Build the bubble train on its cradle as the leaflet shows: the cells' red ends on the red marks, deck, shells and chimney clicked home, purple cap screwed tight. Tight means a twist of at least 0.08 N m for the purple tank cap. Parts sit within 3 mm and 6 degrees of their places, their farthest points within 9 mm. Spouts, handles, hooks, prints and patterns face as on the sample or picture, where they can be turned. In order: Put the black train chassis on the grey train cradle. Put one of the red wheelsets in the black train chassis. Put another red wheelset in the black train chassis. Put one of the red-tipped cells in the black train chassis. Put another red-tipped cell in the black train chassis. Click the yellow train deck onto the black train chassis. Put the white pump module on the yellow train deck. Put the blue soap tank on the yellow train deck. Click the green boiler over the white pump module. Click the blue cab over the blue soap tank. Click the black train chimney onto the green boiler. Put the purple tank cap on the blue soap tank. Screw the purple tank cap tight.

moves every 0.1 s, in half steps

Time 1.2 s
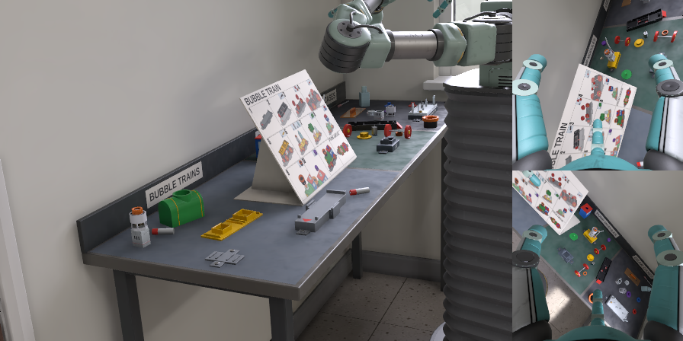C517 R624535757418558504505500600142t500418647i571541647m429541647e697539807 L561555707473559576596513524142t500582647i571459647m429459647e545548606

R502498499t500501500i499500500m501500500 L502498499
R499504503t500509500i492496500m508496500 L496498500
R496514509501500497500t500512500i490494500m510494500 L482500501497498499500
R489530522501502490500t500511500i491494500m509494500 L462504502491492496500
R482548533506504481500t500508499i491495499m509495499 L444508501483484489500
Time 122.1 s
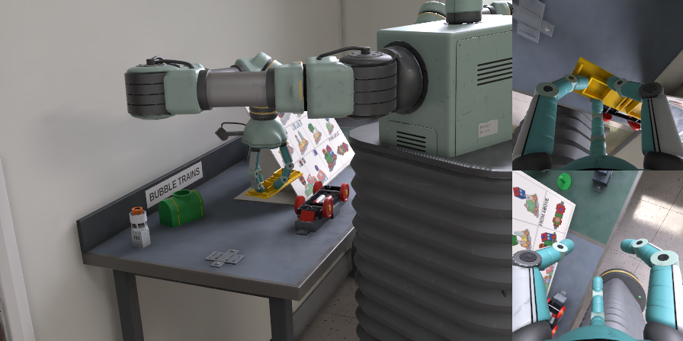C517 R594596682482589543577540450074t500455647i539522647m461522646e674547665 L501616592496600505449494586031t500523646i520489645m480488645e452553537

L643472542490492490500
L625482552493494493500t500483492i481511490m520514488
L605488556496496496500t500487495i486509494m516512492
L577492547
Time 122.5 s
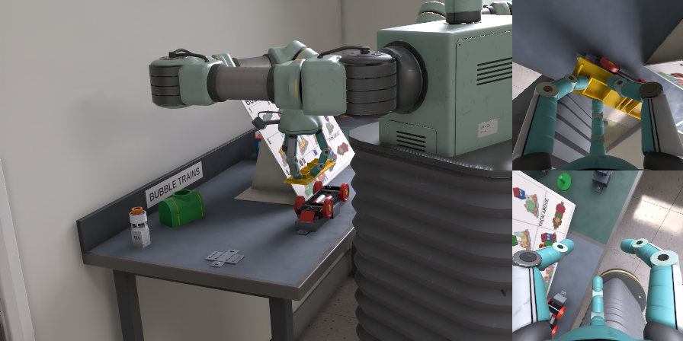C517 R594596683482589543577540450074t500455647i539522647m461522646e674547665 L520614600499600501446499584031t500524646i520489645m479488646e459554561

L554494536i486509493
L531496522t500486494
hold
hold
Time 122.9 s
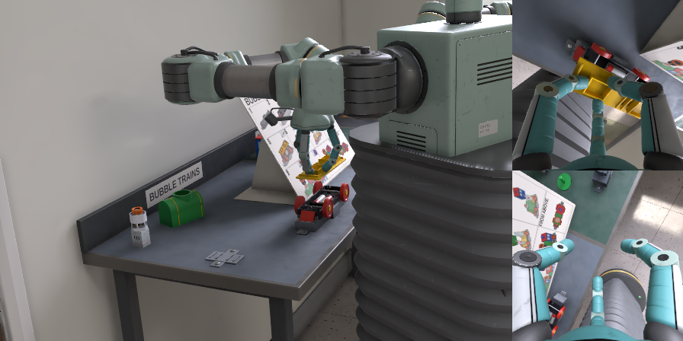C517 R594596682482589543577540450074t500455647i539522647m461522646e674547665 L525613604500600501446499584031t500524646i520489645m479488646e464554570

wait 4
L499498496
hold
L497498497
hold
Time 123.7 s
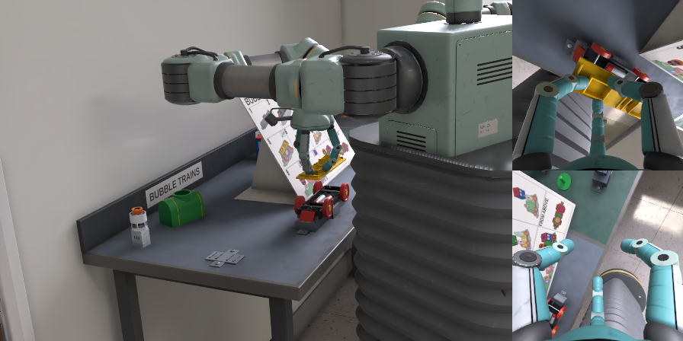C517 R594596682482589543577540450074t500455647i539522647m461522646e674547665 L525613604500600501446499584031t500524646i520489645m479488646e464554570

hold
hold
L500510497503500506500
L501524496507500513500
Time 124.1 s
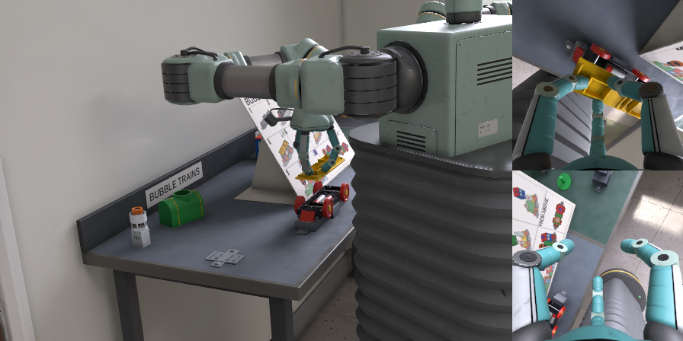C517 R594596682482589543577540450074t500455647i539522647m461522646e674547665 L525614604499600501446498584031t500524646i520489645m479488646e464554570

L503544497510500521500
L503556497513500527500i487509494m516512492
L503556497512500523500
L503546497
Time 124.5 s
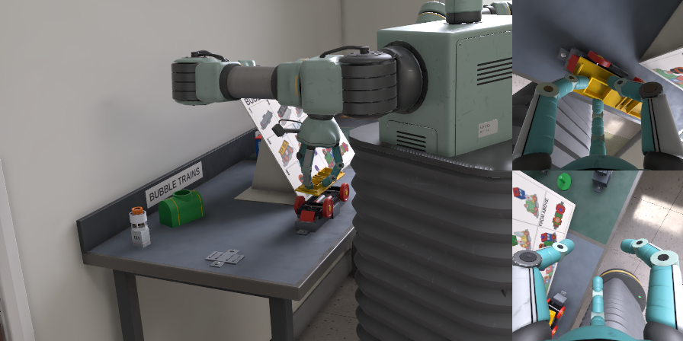C517 R594596682482589543577540450074t500455647i539522647m461522646e674547665 L525623604486599507447487584031t500524646i520489645m479488646e467556575

L504532496504500504500
L506520494500500497500
L501514496496500487500
L496512499490500479500
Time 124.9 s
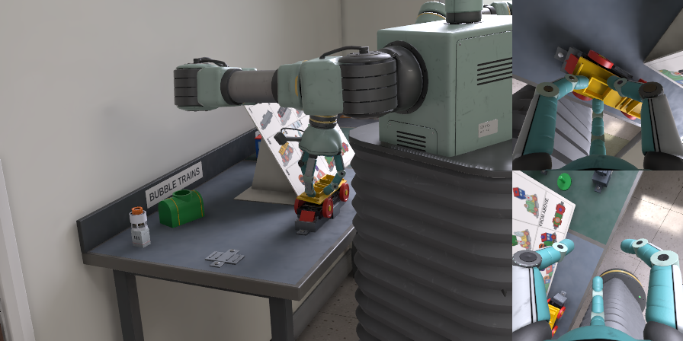C517 R594596682482589543577540450074t500455647i539522647m461522646e674547665 L526627604488599507447488584031t500524646i520489645m479488646e468559576

L492514500488500475500
L492516500490500479500
L494518500493500485500
L497516500
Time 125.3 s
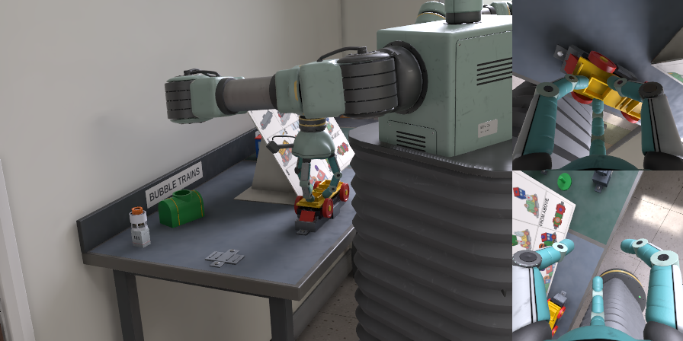C517 R594596682482589543577540450074t500455647i539522647m461522646e674547665 L525629604499600501446498584031t500524646i520489645m479488646e464564570

L499512499
Lm515513491
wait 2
Lt500489495i490507495m512510494
L500500497t500496499i497502499m504503499
Lt500501500i501500500m499500500
L500498497t500502500i502499500m498499500
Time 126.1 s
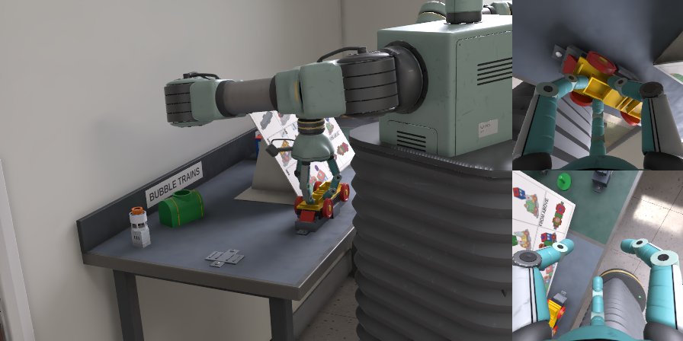C517 R594596682482589543577540450074t500455647i539522647m461522646e674547665 L525631604500600501446500584034t500526646i521488646m478488646e464565569

L500496497t500503500i503498500m497498500
L500492497t500504500i504498500m496498500
L500482500t500505500i505497500m495497500
L503474503
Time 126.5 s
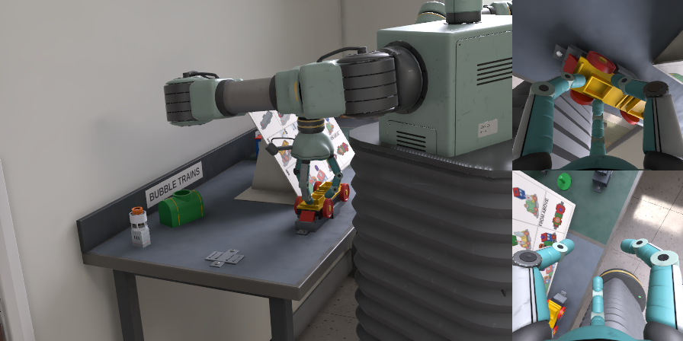C517 R594596682482589543577540450074t500455647i539522647m461522646e674547665 L525629604500600501446500584044t500531646i526486646m474485646e464565569

L513472521i503498500
L522474538499500501500i501499501
L525482546
L523488542m500500501
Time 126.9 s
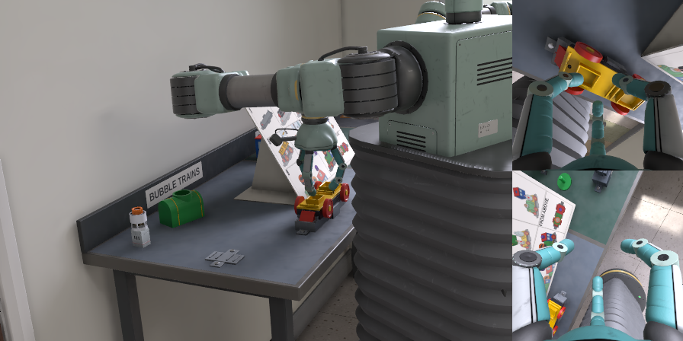C517 R594596682482589543577540450074t500455647i539522647m461522646e674547665 L528626610500600500446500584047t500532646i528484647m472484646e467562574

L516494527
hold
hold
hold
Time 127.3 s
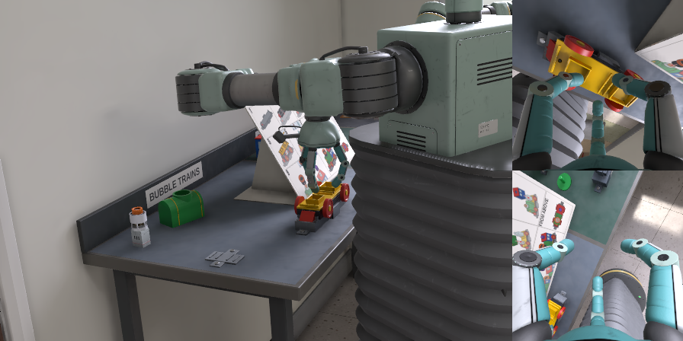C517 R594596682482589543577540450074t500455647i539522647m461522646e674547665 L529626613500600500446500584047t500532646i527484647m472484647e469562577

hold
hold
Lt500497501i496502500m505502500
Lt500496501i495502500
Lt500496500i495502500m505503500
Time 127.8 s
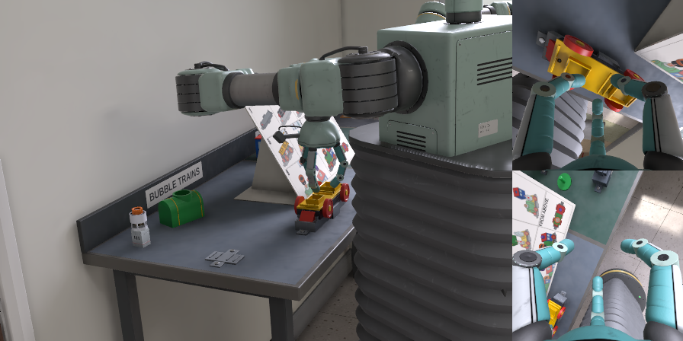C517 R594596682482589543577540450074t500455647i539522647m461522646e674547665 L529626613500600500446500584040t500529647i524486647m476486647e469562577

Lt500494500i495503500m505503500
Lt500494500i496503500m505503500
Lt500495500i495503500m505503500
Lt500494500i495503500m505503500
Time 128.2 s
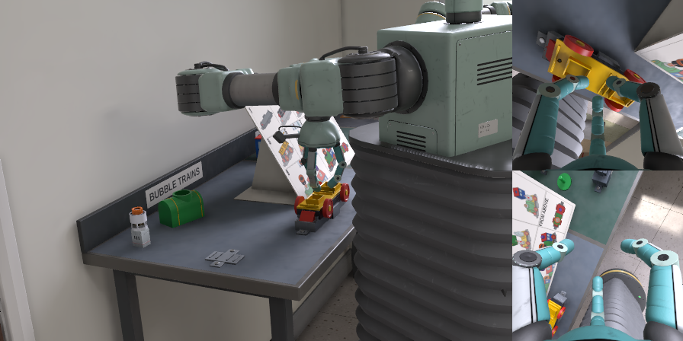C517 R594596682482589543577540450074t500455647i539522647m461522646e674547665 L529626613500600500446500584028t500522647i519489647m481489647e469562577

Lt500494500i495503500m505503500
Lt500495500i495503500m505503500
Lt500494500i495503500m506503500
Lt500495500i495503500m506503500
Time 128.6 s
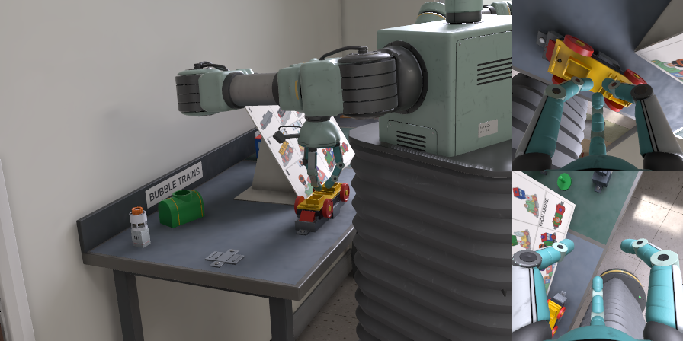C517 R594596682482589543577540450074t500455647i539522647m461522646e674547665 L529626613500600500446500584014t500515647i513492647m487493647e469562577

Lt500494500i495503500m506503500
Lt500494500i495503500m506503500
Lt500494499i495503499m506504499
Lt500494499i495503499m505503499
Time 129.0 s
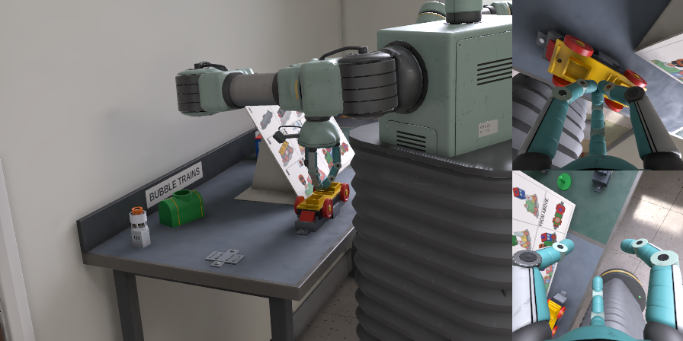C517 R594596682482589543577540450074t500455647i539522647m461522646e674547665 L529626613500600500446500584000t500508647i508496647m493496648e469562577

Lt500496498i494503497m506504496
Lt500492496i490506494m511507493
L499504499t500496498i495503497m506504496
L499510499
L500514497
L500516497
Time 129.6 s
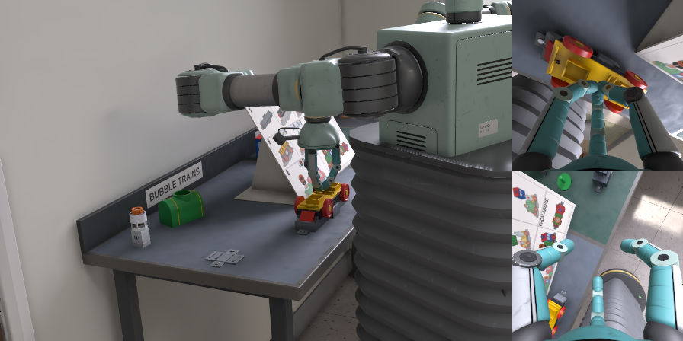C517 R594596682482589543577540450074t500455647i539522647m461522646e674547665 L529627613500600500446500584000t500508647i507496647m494496647e469563577

L500518497
L500522497
L500524497
L500526497
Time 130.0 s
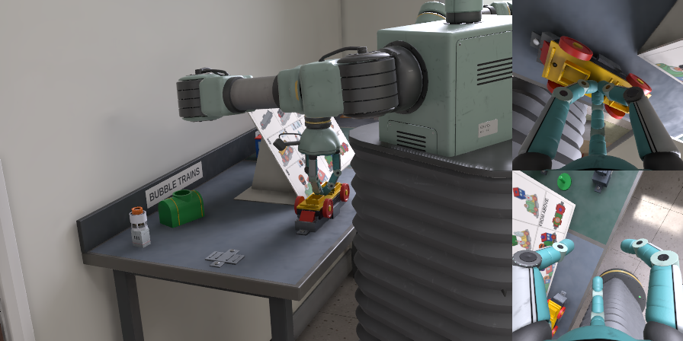C517 R594596682482589543577540450074t500455647i539522647m461522646e674547665 L529630613500600500446500584000t500507647i507496646m494496647e469565577

L499528496t500490495i488507493m513508492
L499534496t500477485i472516477m529517476
L499534496t500467473i462522458m540523456
Lt500466472i461522455m540524454
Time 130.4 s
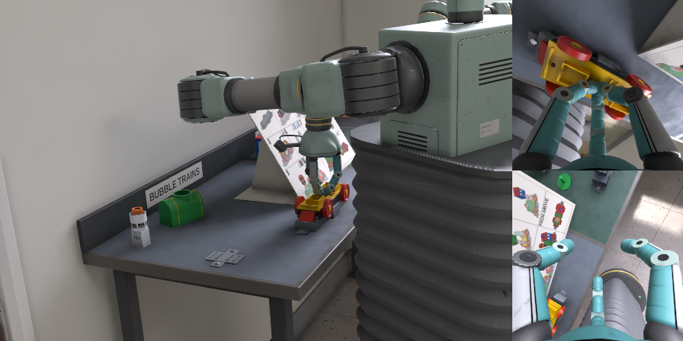C517 R594596682482589543577540450074t500455647i539522647m461522646e674547665 L529631613500600501446499584000t500506646i505497646m495497646e469566577

hold
L497530494i462522456
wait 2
L497520494t500470477i464521462m537522461
L497510494t500484489i478513482m523514481
L497492494t500501499i498501498m502502498
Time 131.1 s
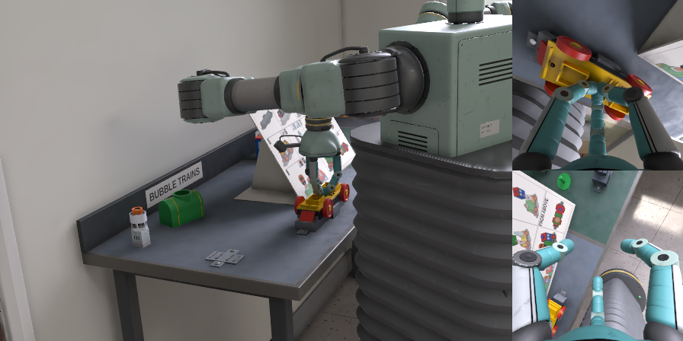C517 R594596682482589543577540450074t500455647i539522647m461522646e674547665 L529631613500600501446499584000t500505645i505497645m495497645e469566577

L497476494t500508501i506496501m493497501
L499466496
L501460496t500504501
L501470496
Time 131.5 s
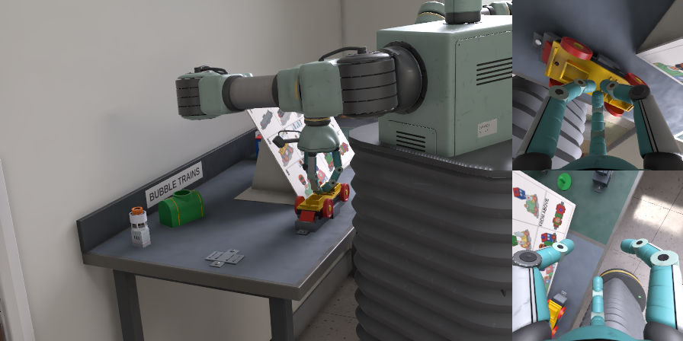C517 R593596683482589543577540450074t500455647i539522647m461522646e674547665 L529628613500600500446500584007t500512646i510494646m490494646e469563577

hold
hold
hold
hold
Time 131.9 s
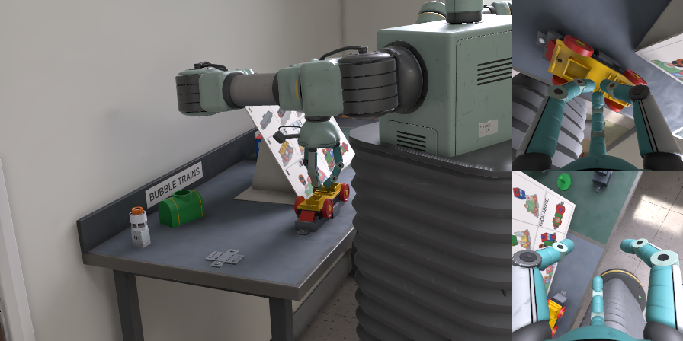C517 R594596682482589543577540450074t500455647i539522647m461522646e674547665 L529626613500600500446500584010t500513646i511493646m489494646e469562577

hold
L496486496t500505500i504498500m496497500
L489474494501498501500t500513500i512494500m489493500
L467462488507492501500t500521500i518490500m482490500
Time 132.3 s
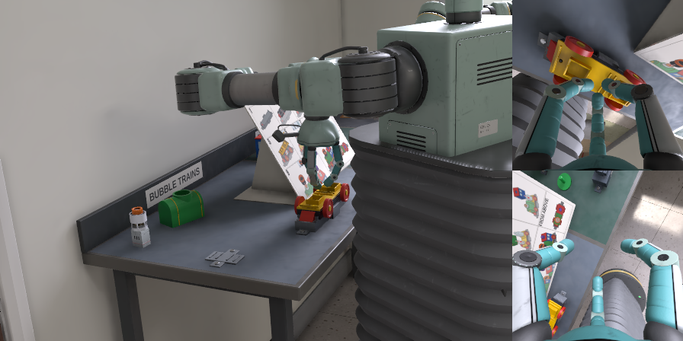C517 R594596682482589543577540450074t500455647i539522647m461522646e674547665 L528624613500600500446500584019t500518646i515491646m485491646e469561577

L443458481511484503500t500522500i520489500m480489500
L415458470520468505500
L395460464530450507500i508495500
L384466462534434508500m497498500
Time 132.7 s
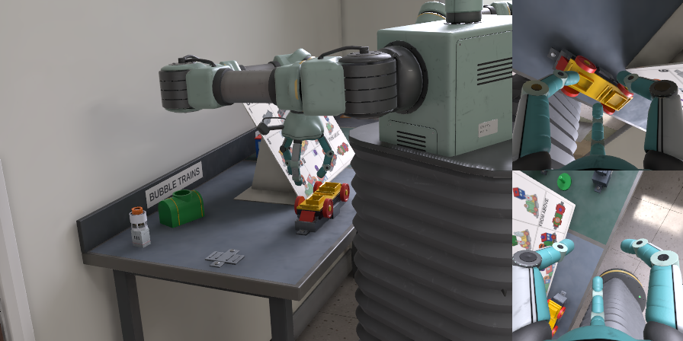C517 R594596683482589543577540450074t500455647i539522647m461522646e674547665 L519619610497600507437493578060t500539646i533481646m467481646e461557565

L379472460538424507500
L378476462538418507500
L377478460537414505500
L375480462533412504500
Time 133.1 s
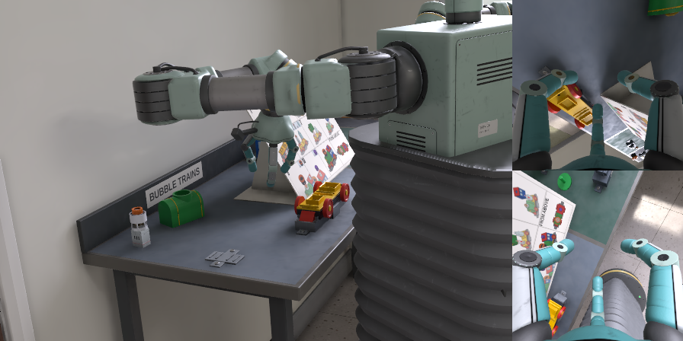C517 R594596682482589543577540450074t500455647i539522647m461522646e674547665 L498614604486596525410477538064t500540646i534480646m466480646e454558543

L374482460531412500500e486506380
L372484462530412498500e492504388
L371484460530414495500
L369484462528414491500
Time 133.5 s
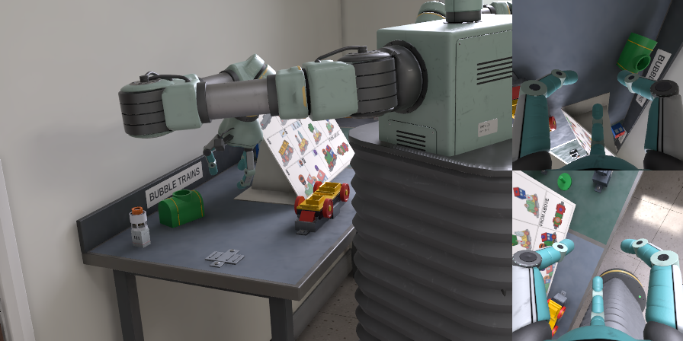C517 R594596682482589543577540450074t500455647i539522647m461522646e674547665 L477612599473591531404475488064t500540646i534480646m466480646e452559524

L368486460525414483500
L367486462525414474500
L365488460522416466500
L362488460524422459500
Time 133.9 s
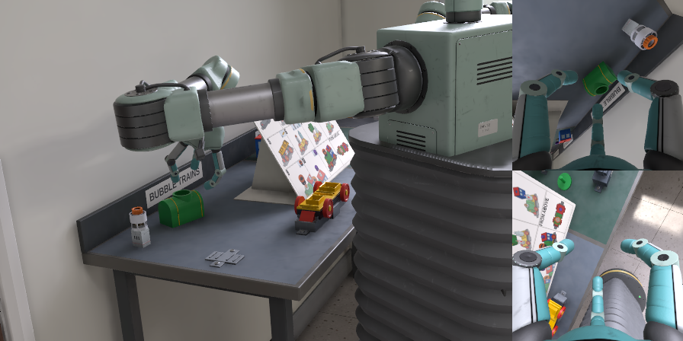C517 R594596682482589543577540450074t500455647i539522647m461522646e674547665 L456610593470591529418491443064t500540646i534480646m466480646e453560509

L365488460524432456500
L375488464522450463500
L391488469518466473500
L415490475511480483500
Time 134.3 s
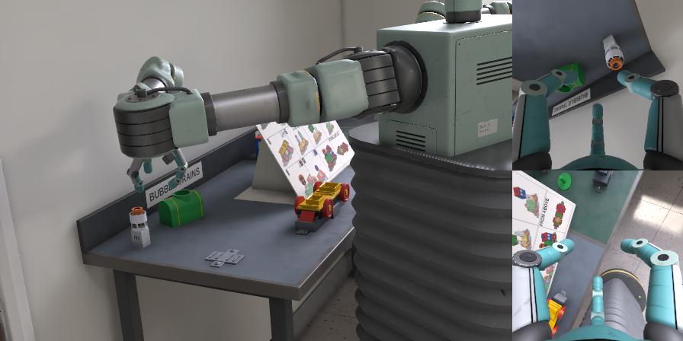C517 R593596682482589543577540450074t500455647i539522647m461522646e674547665 L438609588479593531439513422064t500540646i534480646m466480646e455560499

L438492481
L465496488
hold
hold
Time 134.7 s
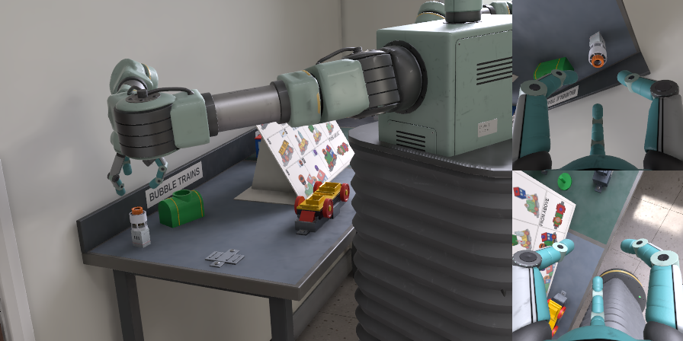C517 R593596682482589543577540450074t500455647i539522647m461522646e674547665 L428608585483593533445519419064t500540646i534480646m466480646e456560498

hold
L501496499
hold
L501498499
L501510501
L501528504
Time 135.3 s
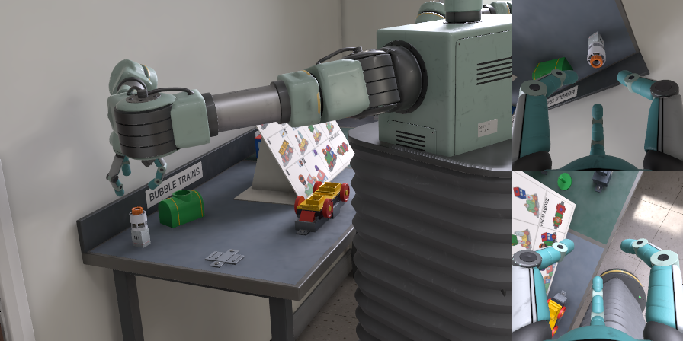C517 R593596682482589543577540450074t500455647i539522647m461522646e674547665 L428609585482593533445519419064t500540646i534480646m466480646e456560498

L503552506500502500500
L503570506e499516507
L503582503
L501582501
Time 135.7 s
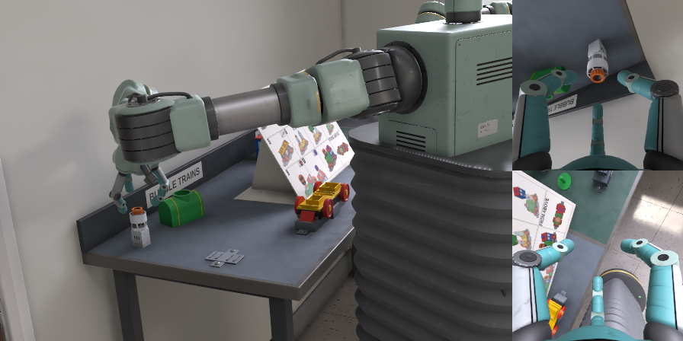C517 R593596682482589543577540450074t500455647i539522647m461522646e674547665 L428620587483593533444519419064t500540646i534480646m466480646e455562498

L501570499
L501552499
L503532497
hold
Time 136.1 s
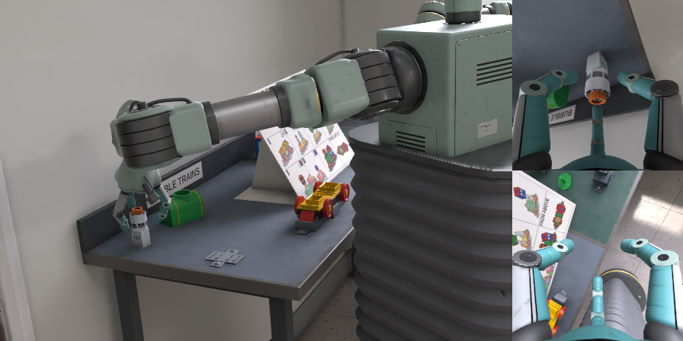C517 R593596682482589543577540450074t500455647i539522647m461522646e674547665 L428628586483593533444519419064t500540646i534480646m466480646e456565499

hold
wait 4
L503496500
L504494501
hold
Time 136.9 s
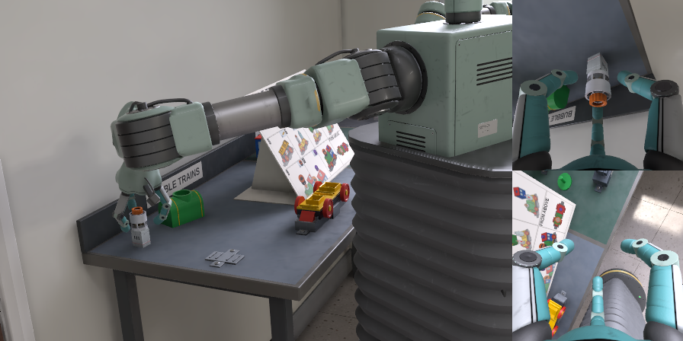C517 R593596682482589543577540450074t500455647i539522647m461522646e674547665 L428629587483593533444519419064t500540646i534480646m466480646e456565499

hold
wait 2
L501498499t500492500i493504500m507504500
L500500500t500488500i490506500m510506500
Lt500488500i490506500m510506500
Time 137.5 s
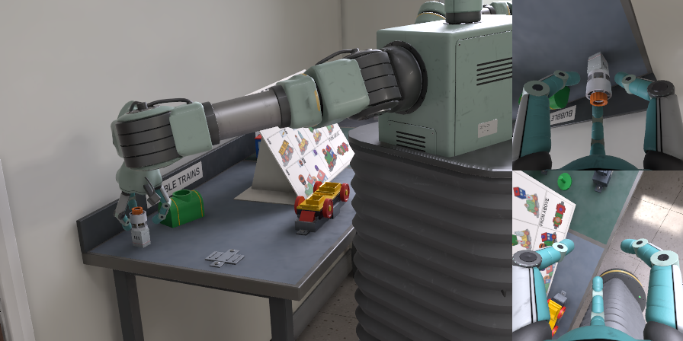C517 R593596682482589543577540450074t500455647i539522647m461522646e674547665 L428629587483593533444519419051t500533646i530483646m470483646e456565499

L503500500t500488500i490506500m510506500
Lt500498499i498501499m503501499
Lt500491497i489506496m511506496
Lt500484493i480512490m520511490
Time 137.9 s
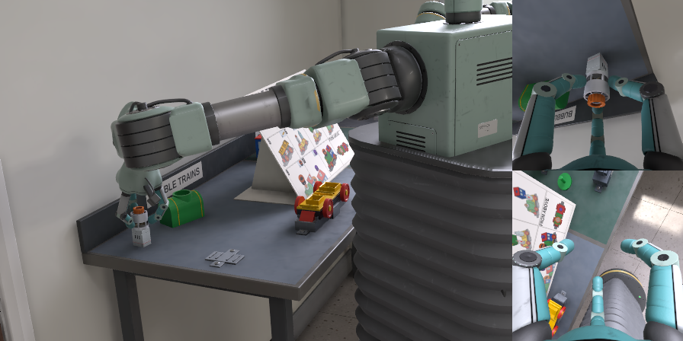C517 R593596682482589543577540450074t500455647i539522647m461522646e674547665 L428629587483593533444519419034t500525646i522487646m478487646e456565499

Lt500479491i474515486m525515486
Lm523513487
L501494499
L501484499
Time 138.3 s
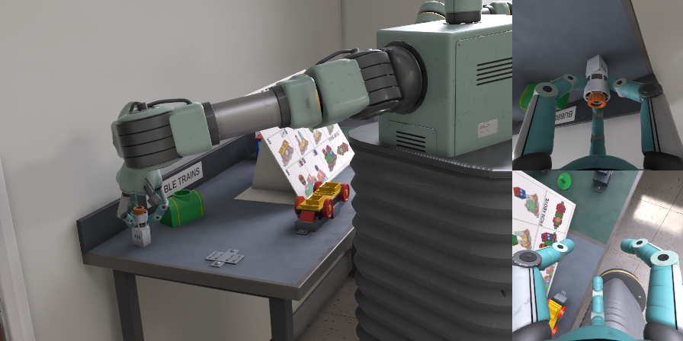C517 R593596682482589543577540450074t500455647i539522647m461522646e674547665 L428629587483593533444519419030t500523645i521487645m480489645e456565499

L503468500
L516448501500502503500
L535432504499506504500
L572428512492516514500
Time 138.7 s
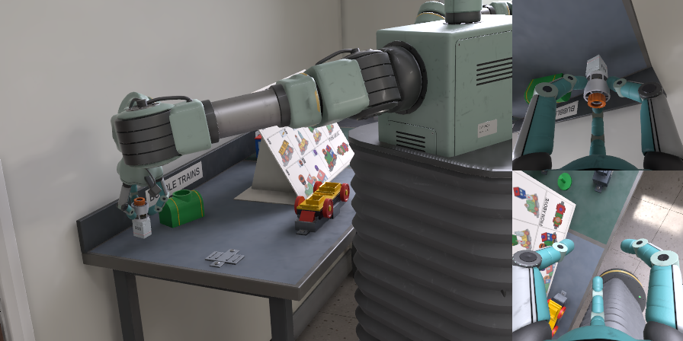C517 R593596682482589543577540450074t500455647i539522647m461522646e674547665 L430623587482593533443518420030t500523645i521487645m480489645e455563499

L606430517486528526500
L636438524482544538500
L653446527478558545500i477516486e484484565
L660454528476568544500
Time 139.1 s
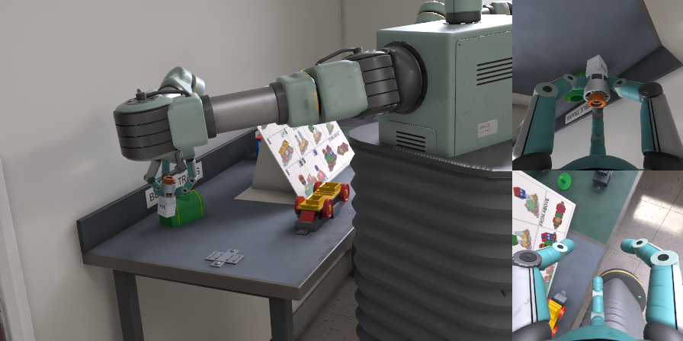C517 R593596682482589543577540450074t500455647i539522647m461522646e674547665 L448614591473592530427500432030t500523645i521488645m480489645e454561503

L662458529476574536500
L660462528473578519500
L660466528470580505500
L656470527469582492500
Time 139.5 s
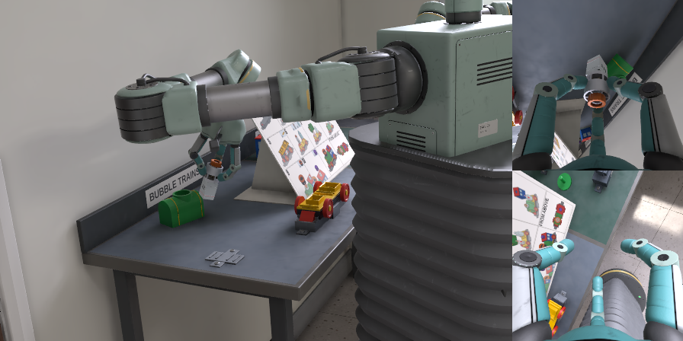C517 R594596682482589543577540450074t500455647i539522647m461522646e674547665 L473608596472591529407481468030t500523646i521488645m481489645e452558520

L653474527470582482500
L643476525476582471500
L636480524483578461500
L632484523492572453500e506524551
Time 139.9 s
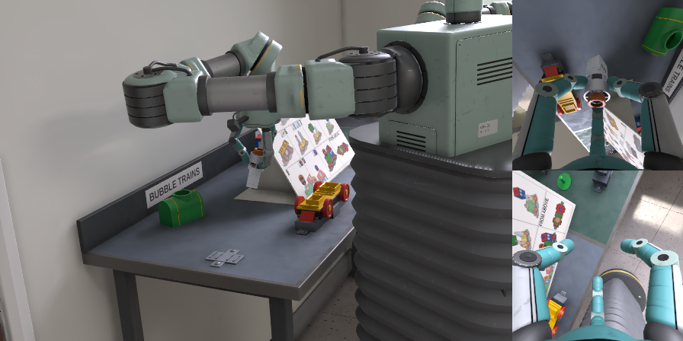C517 R594596682482589543577540450074t500455647i539522647m461522646e674547665 L497604600495597523401492514030t500523646i521488645m481489645e452556536

L629488523501564450500e509536545
L619494521507550456500e509542540
L606500517507536465500
L582506513507520476500
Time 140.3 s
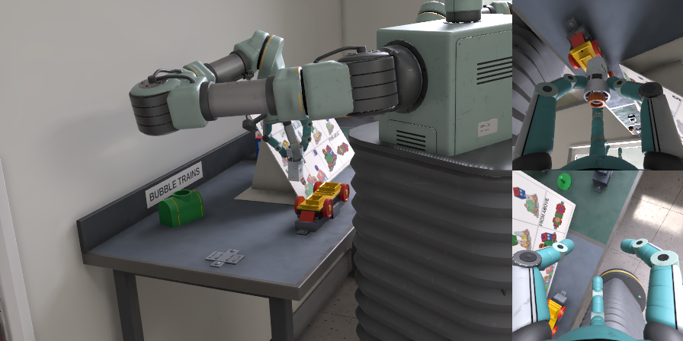C517 R594596682482589543577540450074t500455647i539522647m461522646e674546665 L515603603522595520410512541030t500523646i521488645m481489645e454562543

L559512508
L535510504
hold
hold
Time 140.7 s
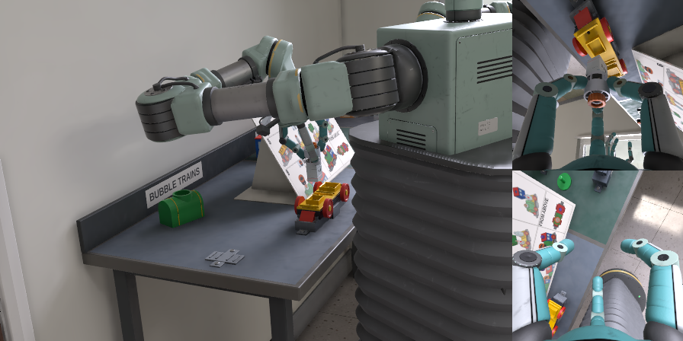C517 R594596682482589543577540450074t500455647i539522647m461522646e674546665 L525605605531593521414518547030t500523646i521488645m481489645e455565547

hold
Li477516486m522511488
hold
hold
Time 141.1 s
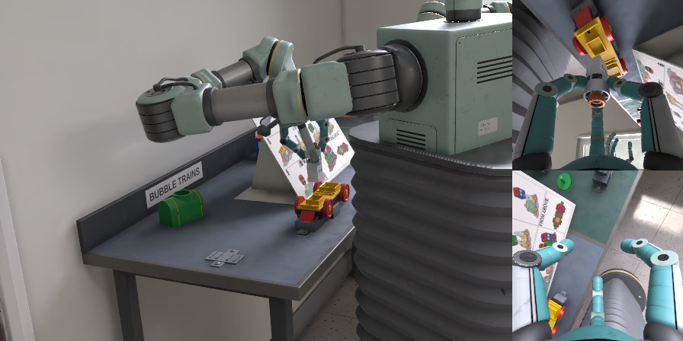C517 R594596682482589543577540450074t500455647i539522647m461522646e674546665 L525605605531593521414518547030t500523646i521488645m481489645e455565547

hold
L500498497
L499500496
hold
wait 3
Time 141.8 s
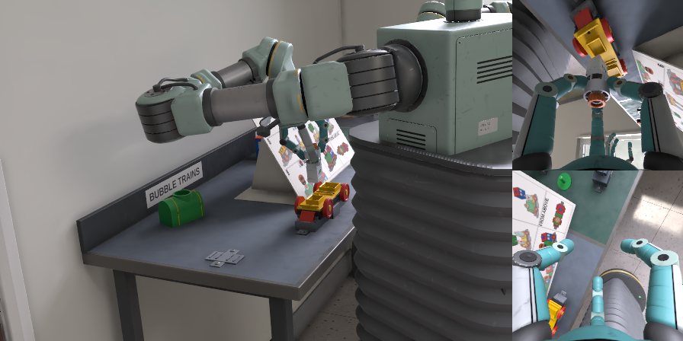C517 R594596682482589543577540450074t500455647i539522647m461522646e674546665 L524606605531593521414518547030t500523646i521488645m481489645e455566547

L501510499497502503500
L501524499494502506500
L501540499490500507500
L503550497489500509500
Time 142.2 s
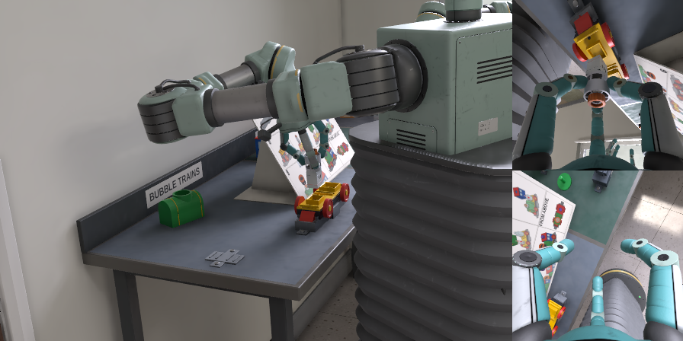C517 R594596682482589543577540450074t500455647i539522647m461522646e674546665 L524610605529594518413518547030t500523646i521488645m481489645e456566548

L503548497492500509500
L503542497m521512489
L501532499
L501526499
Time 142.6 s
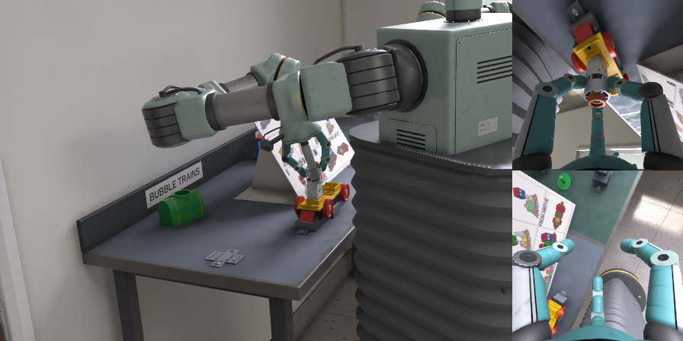C517 R594596682482589543577540450074t500455647i539522647m461522646e674546665 L525616605526595515413516546030t500523646i521488645m481489645e457569551

L500516497
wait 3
Lt500490496i488509494m511506495
L499502499t500499500i499500500m501500500
Lt500501500i501499500m499499500
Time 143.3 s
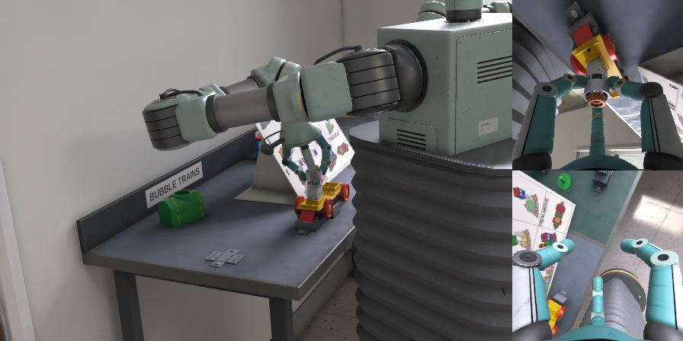C517 R594596682482589543577540450074t500455647i539522647m461522646e674546665 L525618605526595515413516546032t500523646i522487646m480488645e457571550

L500500497t500503500i502499500m498499500
L501496499t500504500i503499500m497499500
L501492499t500509500i507497500m493496500
L501480499t500517501i514492501m485492501
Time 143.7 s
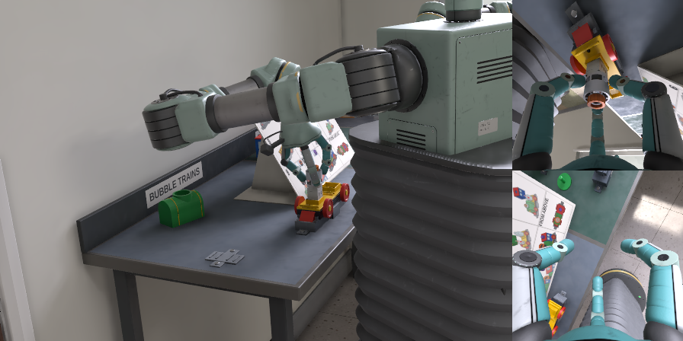C517 R594596682482589543577540450074t500455647i539522647m461522646e674546665 L525618605526596515413516546041t500529646i525485646m476486645e457571550

L500468497m486492501
L500454497
L500440497t500504500
L500426497
